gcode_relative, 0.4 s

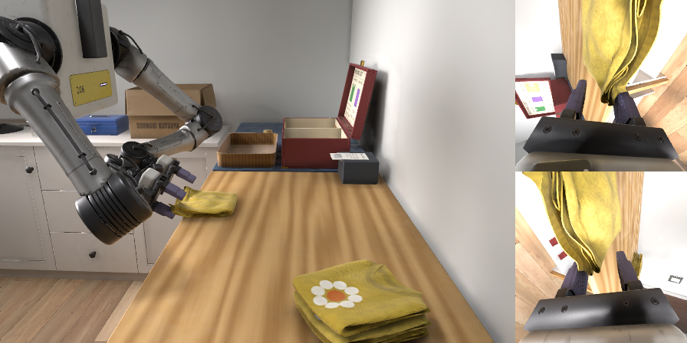R 295 -60 39, 88 0 -48, 48 0 88, 47. L 292 71 38, 88 0 -48, -48 0 -88, 45. Base. Camera 583 -989 427, -8 95 -31, 100 8 -1

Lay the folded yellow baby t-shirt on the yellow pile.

T1 G91 G1 X6.9 Y0.5 Z2.3 A-0.1 B-0.5 C0.0 S42.8
T2 G91 G1 X6.9 Y-0.4 Z2.4 A0.0 B-0.3 C0.0 S45.1
